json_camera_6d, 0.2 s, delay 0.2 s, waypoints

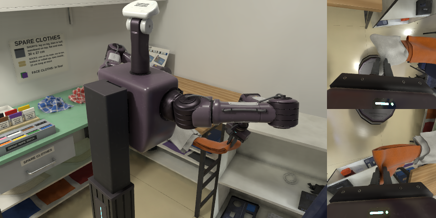R 333 171 1349, -16 71 68, -71 -56 42, 9. L 87 72 1541, 30 90 31, 67 4 -75, 10. Base. Camera 1661, 2 -90 -43
{"right": {"position": [0.333, 0.171, 1.349], "rotation": [-0.683, 0.422, -0.595, -0.713, -0.560, 0.422], "gripper": 0.009}, "left": {"position": [0.087, 0.072, 1.541], "rotation": [0.685, -0.425, 0.591, 0.666, 0.036, -0.745], "gripper": 0.010}, "base": [0.000, 0.000, 0.000]}

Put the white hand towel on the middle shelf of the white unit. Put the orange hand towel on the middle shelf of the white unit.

{"right": {"position": [0.334, 0.171, 1.350], "rotation": [-0.683, 0.426, -0.593, -0.714, -0.558, 0.422], "gripper": 0.006}, "left": {"position": [0.085, 0.072, 1.542], "rotation": [0.685, -0.423, 0.593, 0.666, 0.031, -0.746], "gripper": 0.005}, "base": [-0.010, -0.063, -0.012]}
